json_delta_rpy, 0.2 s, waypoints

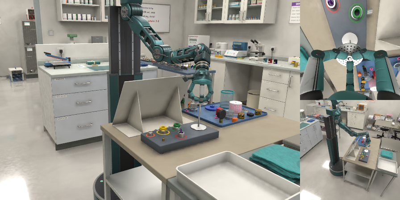R 620 190 169, 0 0 -100, -91 42 0, 13, tips 0 -16 136, 12 7 136, -13 7 136. Base. Camera 1700 -431 508, -91 31 -26, 32 95 1

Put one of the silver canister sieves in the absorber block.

{"arm": {"position": {"x": -0.5, "y": 0.2, "z": -20.2}, "grip": 0.00, "thumb": {"thumb_x": 0.0, "thumb_y": 2.3, "thumb_z": -1.3}, "index": {"index_x": -3.4, "index_y": -2.5, "index_z": -2.0}, "middle": {"middle_x": 3.4, "middle_y": -2.4, "middle_z": -2.2}}}
